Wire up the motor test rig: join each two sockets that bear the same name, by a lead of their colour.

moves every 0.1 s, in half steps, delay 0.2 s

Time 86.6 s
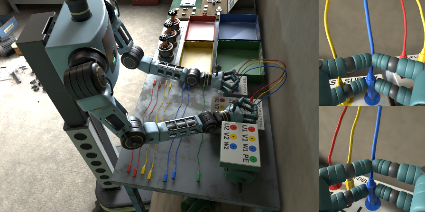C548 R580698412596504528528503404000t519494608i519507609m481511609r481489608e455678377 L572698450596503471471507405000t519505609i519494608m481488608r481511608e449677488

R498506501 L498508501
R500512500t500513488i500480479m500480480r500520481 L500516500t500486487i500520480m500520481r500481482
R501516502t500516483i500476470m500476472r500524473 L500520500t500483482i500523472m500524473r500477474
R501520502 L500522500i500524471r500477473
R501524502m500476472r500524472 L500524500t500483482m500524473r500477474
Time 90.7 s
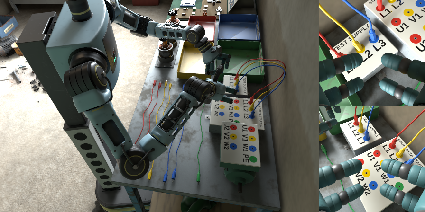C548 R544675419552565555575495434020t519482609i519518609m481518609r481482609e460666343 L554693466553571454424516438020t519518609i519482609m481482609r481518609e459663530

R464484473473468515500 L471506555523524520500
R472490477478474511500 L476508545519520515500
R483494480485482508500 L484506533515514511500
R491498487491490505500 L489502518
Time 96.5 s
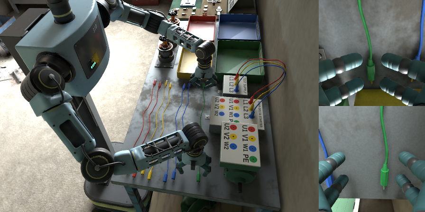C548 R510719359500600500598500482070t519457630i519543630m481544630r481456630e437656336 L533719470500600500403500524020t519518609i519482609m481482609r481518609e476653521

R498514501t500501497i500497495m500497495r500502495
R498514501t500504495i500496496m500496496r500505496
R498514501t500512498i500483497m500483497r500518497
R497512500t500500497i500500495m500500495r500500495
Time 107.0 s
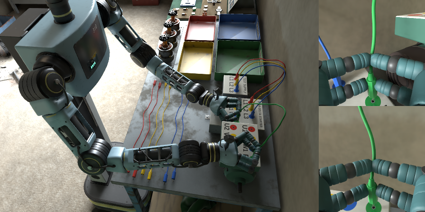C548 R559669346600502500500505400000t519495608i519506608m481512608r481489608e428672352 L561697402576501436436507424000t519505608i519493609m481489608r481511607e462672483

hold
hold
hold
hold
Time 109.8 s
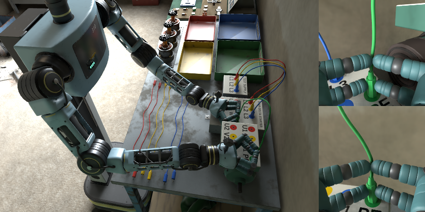C548 R559673346600503500500505400005t519488607i519509607m481513607r481487607e428671351 L561701402576502436436508424004t519511607i519491607m481487607r481512607e464671482

Rt500500501i500502501m500502501r500498501 Lt500501501i500498501m500499501r500502501
R493496504r500501500 L493496504t500499500
R484494503m500499500 L487494509t500499500m500501500r500499500
R476490503 L480490517
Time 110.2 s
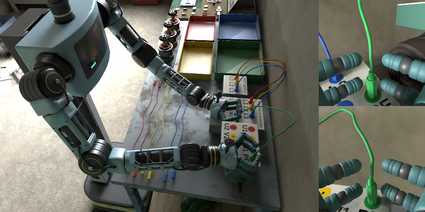C548 R560673346600503500500505400021t519482609i519519609m481519609r481481609e428671351 L562701402576501436436508424021t519518609i519481609m481481609r481519609e464671482

R460480506497498503500 L471486525504500502500
R445472511492494507500 L464482529512502505500
R442472513485492513500 L462482533523502511500
R444480512480490520500e459494462 L464484534531504518500
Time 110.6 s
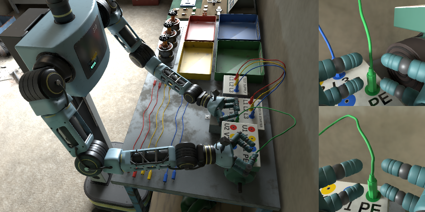C548 R554671347600504501501503400020t519482609i519518609m481518609r481482609e422673351 L558699405576504435435509424020t519518609i519482609m481482609r481518609e458674487

R448490511476488524500e462488454 L466488537537504521500e477510547
R447496509476488527500e464482449 L469492540538504522500e491504548
R445500511476486527500 L469494546537504524500
R441506512474486528500 L467498550537506524500
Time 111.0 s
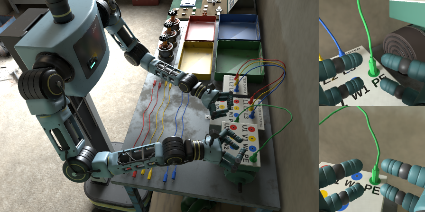C548 R546669348599515505507492400020t519482609i519518609m481518609r481482609e417673347 L552697410574523436433515428020t519518609i519482609m481482609r481518609e453677493

R438510511475484530500 L467500556535510525500
R438516511477484531500 L466504559535516525500
R438520511477480531500 L465506560535520525500
R438526511478478533500 L463508561534522524500
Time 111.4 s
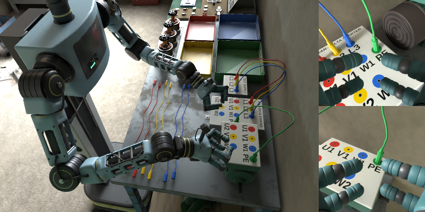C548 R536670350594533509517479404020t519482609i519518609m481518609r481482609e410669338 L546697419566546441427520434020t519518609i519482609m481482609r481518609e453676502

R438530511478476533500 L465510563534524521500
R437532510479476534500 L466512564533526519500
R440534510479474534500 L467514563531528518500
R441536509479472534500 L467514563529530517500
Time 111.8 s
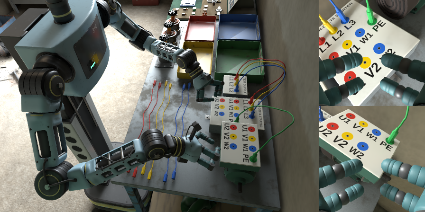C548 R525675352585551515533471410020t519482609i519518609m481518609r481482609e405662329 L540700429551566445417522448020t519518609i519482609m481482609r481518609e458671514

R444538509481472533500 L468516560529530517500
R444540509481472533500 L468516560529530515500
R445542511481472533500 L466518559527528513500
R447542509482470531500 L468518557528528510500
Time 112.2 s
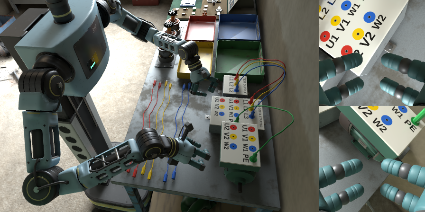C548 R515682353571568519552469421020t519482609i519518609m481518609r481482609e403655322 L534703440535580451408520467020t519518609i519482609m481482609r481518609e462665522

R448544511482470531500 L467520556528528510500
R448546511482470531500 L468522555528528510500
R451548511479472531500 L467522553528526510500
R453548510479472531500 L467522550528524510500
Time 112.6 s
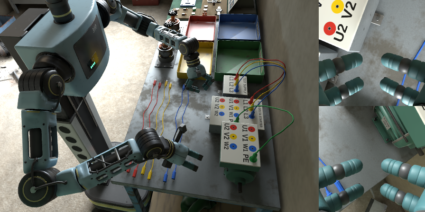C548 R506690355553582521570472435020t519482609i519518609m481518609r481482609e404650319 L527706450522589460403518487020t519518609i519482609m481482609r481518609e463660528

R453550510479472531500 L463522549526524509500
R454550511481472530500 L463522546526522509500
R454552511481472530500 L462524544528522508500
R457554511478472530500 L462524541528520508500
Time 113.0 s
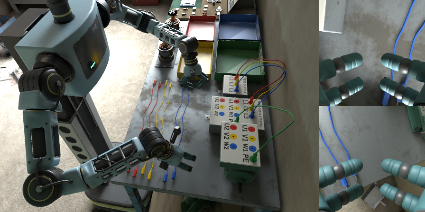C548 R497699356534592518585479451020t519482609i519518609m481518609r481482609e407650319 L521710459512595472401514504020t519518609i519482609m481482609r481518609e464657531

R458556510478472530500 L461524537528520508500
R461554510478474530500 L462524533528518508500
R464552510480476528500 L463522527526516509500
R470546511481480524500 L465520520522514507500
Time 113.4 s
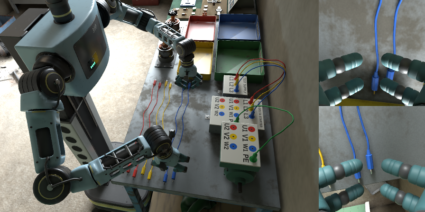C548 R489709358515598510594489468020t519482609i519518609m481518609r481482609e411652321 L515715466505599487402507518020t519518609i519482609m481482609r481518609e463655533

R475540508486486517500 L468518515515508505500
R480532507 L474514510508504503500e500496503
R487520503 L483508507
hold
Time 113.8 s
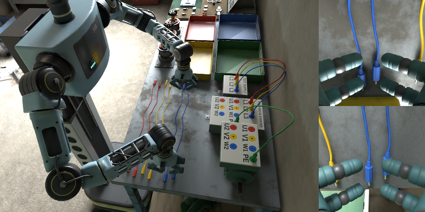C548 R484717359500600500598500480020t519482609i519518609m481518609r481482609e415656324 L509718470501600499403501526020t519518609i519482609m481482609r481518609e464656532

hold
hold
hold
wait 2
R497500500 L499500498
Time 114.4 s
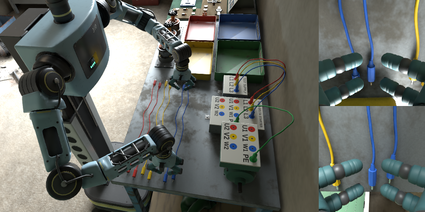C548 R483719359500600500598500480020t519482609i519518609m481518609r481482609e415656325 L507719470500600500403500526020t519518609i519482609m481482609r481518609e464655533

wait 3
R498512501500502500500 L498512504
R500526503500506500500 L500524506500498500500
R498534504 L498534507
R496534501 L497534505
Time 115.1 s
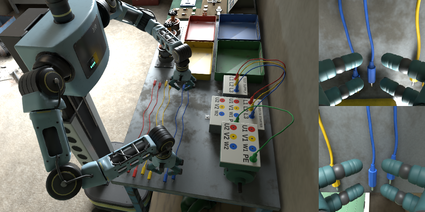C548 R483720359500600500598500480020t519482609i519518609m481518609r481482609e415657325 L507720470500600500403500526020t519518609i519482609m481482609r481518609e464655533

R493530501 L494528502
R491524502 L491522502
R494514502 L493514501
hold
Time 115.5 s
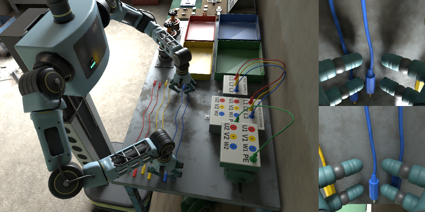C548 R482726359499600500597501478020t519482609i519518609m481518609r481482609e415658327 L507726471500600500403500525020t519518609i519482609m481482609r481518609e463657532

hold
R499502498500500500500t500505500i500495500m500496501r500505500 Lt500495500i500505500m500505500r500495500
hold
R497502500t500505500i500495500m500496501r500505500 Lt500495500i500505500m500505500r500495500
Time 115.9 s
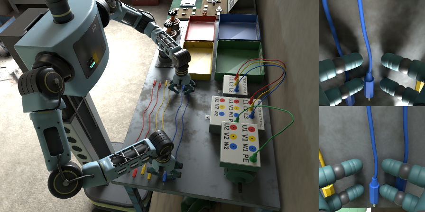C548 R482727360500600500597500477020t519482609i519518609m481517608r481482609e415659327 L507727471500600500403500525019t519518609i519482609m481482609r481518609e462657532

Rt500505500i500495500m500496501r500505500 Lt500495500i500505500m500505500r500495500
Rt500505500i500495500m500499502r500503500 Lt500495500i500505500m500501500r500499500
Rt500505500i500495500m500502502r500499500 Lt500495500i500505500m500499500r500501500
Rt500505500i500495500m500502501 L498502501500498500500t500495500i500505500m500499500r500501500
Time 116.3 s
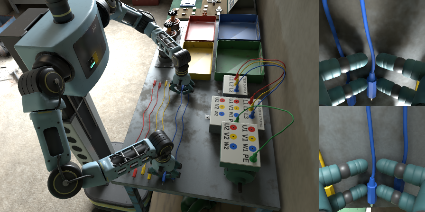C548 R482727360501600499597499477007t519489609i519512609m481512608r481487610e414659327 L507727471500600500403500525006t519511609i519488609m481487609r481513609e462657532

Rt500505500i500495500 Lt500495500i500505500
Rt500505500i500494500 L498500501t500495500i500505500
R500496500t500506499i500496499 L498494501t500499500i500503500
R497486500t500503497i500495496m500497499r500505497 L498484501t500497498i500505497m500505498r500496498
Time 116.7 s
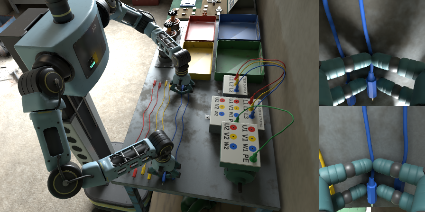C548 R482727360500600500597499477000t519494610i519509610m481513608r481486610e414659327 L507727471500600500403500524000t519506610i519492610m481486609r481514609e462657532

R499468498t500505495i500491493m500492496r500509495 L500466500t500495495i500509493m500509495r500492495
R497452500t500507493i500488490m500489494r500511493 L499452498t500492493i500511491m500511493r500489493
R497460500t500506495i500490493m500494497r500506497 L496460501t500494495i500509493m500506496r500494496
Li500507495m500501500r500498500
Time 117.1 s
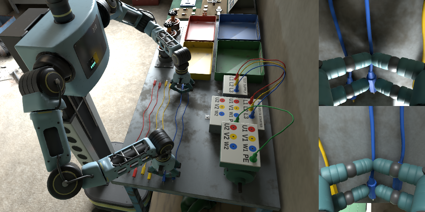C548 R482723359500600500597500477000t519495610i519508610m481508606r481492606e414658326 L507723471500600500403500524000t519506610i519493610m481492606r481508606e463656533

Rt500506495i500490493m500498499 Li500508494m500501500
R500498500t500507495i500489492r500503498 Lt500494496i500509494r500498500
Rm500497498 L500500500i500509493m500503498r500497498
Ri500488492r500504498 Lt500493495i500510493
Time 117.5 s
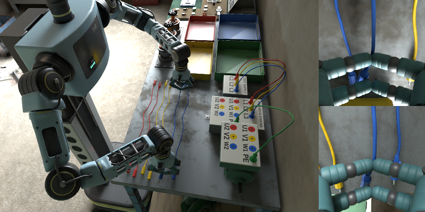C548 R482720359500600500597500478000t519495610i519508610m481507605r481494605e414657325 L506720471500600500403500524000t519506609i519493610m481493606r481507606e463655533

Ri500488491m500496498 Lm500504498r500497498
Rt500508494
Lt500492495i500511492r500496498
hold
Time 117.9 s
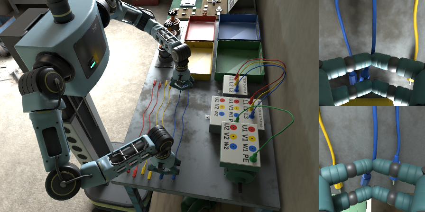C548 R482720359500600500597500478000t519495610i519508610m481506606r481494605e414657325 L506720471500600500403500524000t519505610i519493610m481494606r481506606e463655533

Lm500504497
R498498501i500489492m500497498 Lt500493494i500511492m500503497
R498494501t500501497i500495495m500501500r500499500 L498494501t500499497i500505495m500499500r500501500
R498492501t500492499i500505498m500508502r500492502 L498492501t500508498i500495498m500492502r500508502
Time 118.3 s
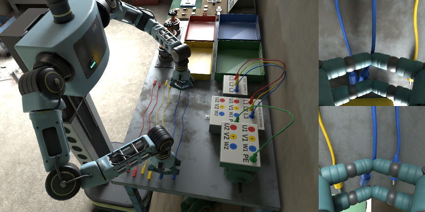C548 R482720359500600500597500478000t519495610i519508610m481506606r481494606e414657325 L506720471500600500403500524000t519505610i519493610m481494606r481506606e463655533

Rt500487499i500510499m500511503r500488503 Lt500512499i500489499m500489503r500512503
R497496500t500487500i500511500m500510503 Lt500512500i500488500
Rt500493501 Lt500507501i500492501m500494502
Rt500498500i500503500r500497501 Lm500497501
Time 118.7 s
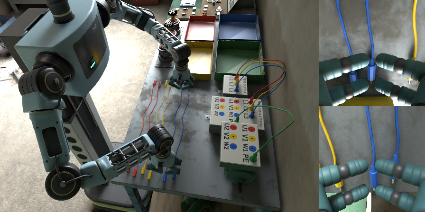C548 R482719360500600500597500478011t519486609i519513609m481514608r481486608e415657325 L507719471500600500403500524011t519514608i519487608m481486608r481514608e463655534

Rm500501500
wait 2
R502514499500496500500 L499512498500496500500
R506528498500494500500 L500526497500492500500
R503534497500494500500 L500534497
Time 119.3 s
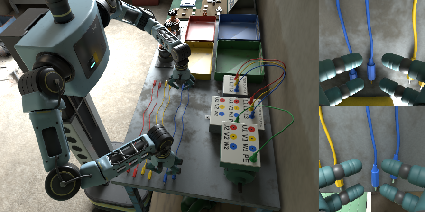C548 R482719359500600500597500478020t519482609i519518609m481518609r481482609e414657325 L507719471500600500403500524020t519518609i519482609m481482609r481518609e463655534

R499532498 L499532498
R494528502 L496528501
R491524502 L494524502
R494516502 L494516502
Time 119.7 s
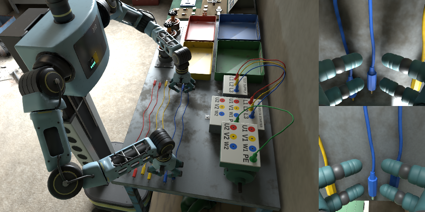C548 R483725359500600500598500481020t519482609i519518609m481518609r481482609e415658326 L507725471500600500402500521020t519518609i519482609m481482609r481518609e462657532

hold
Rm500501501
R497502500t500505500i500495500m500496501r500505500 Lt500495500i500505500m500505500r500495500
hold
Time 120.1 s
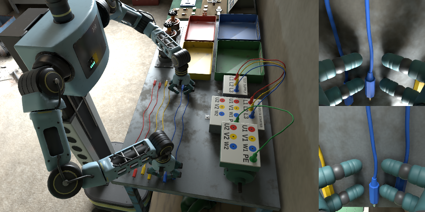C548 R482727359500600500598500481020t519482609i519518609m481517608r481482609e414659327 L506727471500600500402500521020t519518609i519482609m481482609r481518609e462657532

Rt500505500i500495500r500505500 Lt500495500i500505500m500505500
Rt500505500i500495500m500497501r500505500 L499500498t500495500i500505500m500505500r500495500
Rt500505500i500495500m500502502r500501500 Lt500495500i500505500m500499500r500500501
Rt500505500i500495500r500499500 Lt500495500i500505500m500499500r500501500
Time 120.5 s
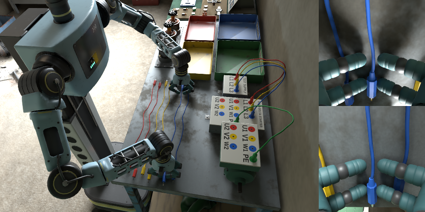C548 R482727359500600499598499481010t519487609i519513609m481513608r481486609e414659327 L506727471500600500402500521010t519513609i519487609m481487609r481514609e462658532

Rt500505500i500495500 Lt500495500i500505500r500501500
Rt500505500i500495500m500501501 Lt500495500i500505500
Rt500505500i500495500 Lt500495500i500505500
Rt500506499i500494499 Lt500495500i500505500
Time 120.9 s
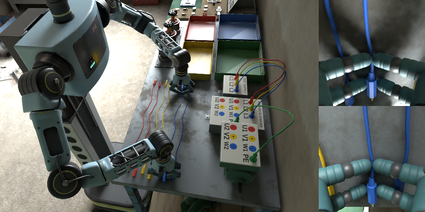C548 R482727359500600499598500481000t519493610i519508610m481513608r481486609e414659327 L506727471500600500402500521000t519507609i519492609m481486609r481514609e462658531

Rt500502498i500496497m500498500r500504498 Lt500498498i500503498m500502499r500497499
Rt500505496i500492494m500494497r500508496 Lt500496496i500507495m500507496r500493496
Rt500507493i500489491m500490494r500511493 Lt500493494i500511492m500510494r500490494
Lt500493494i500511491m500510493r500490493
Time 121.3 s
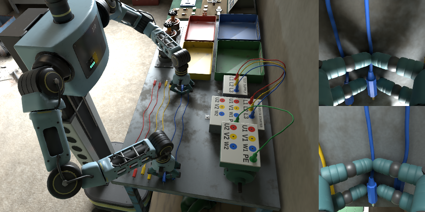C548 R482727359500600500598500481000t519494610i519508610m481513608r481487609e414659327 L506727471500600500402500521000t519506610i519492610m481486609r481513609e462657532

Ri500489492 Li500511492m500509494r500491494
R497494500 L497494500
R497484500 L498482501
R497466500 L498464501
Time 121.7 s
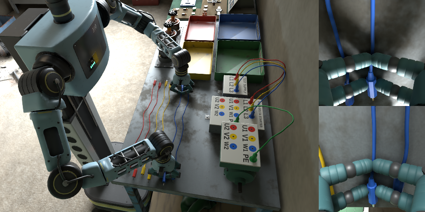C548 R482727359500600500598500481000t519495609i519507609m481511607r481488608e414659327 L506727471500600500402500521000t519506609i519493609m481488608r481511608e462658532

R498452501 L498452501
R498460501 L498462501
L498478501
hold
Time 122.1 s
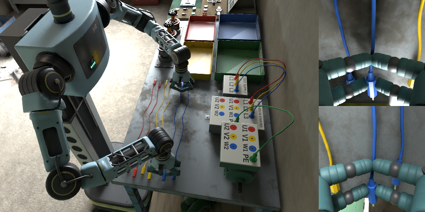C548 R482721359500600500598500481000t519495609i519507609m481511607r481488608e414657326 L506721471500600500402500521000t519506609i519493609m481488608r481511608e462656533

hold
hold
R498478501502502496500t500508494i500488491m500491494r500511493 L500484500499498498500t500492494i500512491m500511493r500490493
R500452503505506493500t500510492i500484487m500487491r500514489 L504464499495496497500t500490492i500515487m500514490r500487490
